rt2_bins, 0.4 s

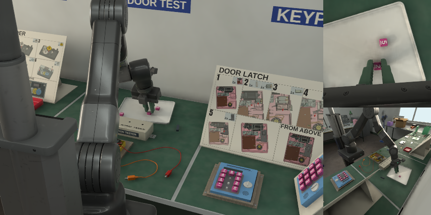R 717 65 807, 36 -4 -93, -10 -99 0, 16. Base. Camera -589 -344 1562, 85 23 -48, 27 -96 1

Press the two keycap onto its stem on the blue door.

0 128 128 142 128 128 128 255 128 128 128
